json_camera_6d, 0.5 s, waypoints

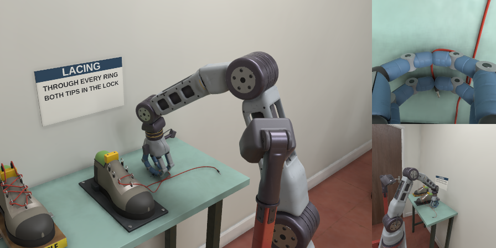R -94 171 1298, 7 87 49, 72 30 -62, 0, tips 18 -7 132, 18 4 133, -18 8 130, -18 -8 130. Base. Camera 697, 2 -91 -41
{"arm": {"position": [-0.094, 0.171, 1.298], "rotation": [0.689, -0.396, 0.607, 0.722, 0.299, -0.624], "gripper": 0.000, "thumb": [0.018, -0.007, 0.132], "index": [0.018, 0.004, 0.133], "middle": [-0.018, 0.008, 0.130], "ring": [-0.018, -0.008, 0.130]}, "base": [0.000, 0.000, 0.000]}

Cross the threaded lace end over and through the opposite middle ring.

{"arm": {"position": [-0.094, 0.152, 1.289], "rotation": [0.690, -0.396, 0.606, 0.721, 0.300, -0.625], "gripper": 0.000, "thumb": [0.018, 0.005, 0.123], "index": [0.018, -0.015, 0.119], "middle": [-0.018, -0.006, 0.121], "ring": [-0.018, 0.006, 0.121]}, "base": [0.000, 0.000, 0.000]}
